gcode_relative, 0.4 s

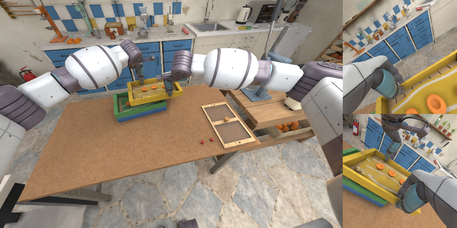R 739 -116 157, 1 0 -100, 100 10 1, 2, tips 21 45 153, 29 68 154, 6 68 155. L 912 42 153, 0 0 -100, -100 -9 0, 2, tips 22 -45 153, 30 -67 155, 5 -68 155. Base. Head -12 50. Camera 208 -16 600, 63 -13 -77, -21 -98 0

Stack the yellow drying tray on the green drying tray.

T1 G91 G1 X-1.3 Y47.4 Z-0.9 A0.0 B0.0 C0.7 S0.0
T2 G91 G1 X-3.4 Y51.0 Z-1.0 A-0.3 B-0.1 C1.1 S0.0
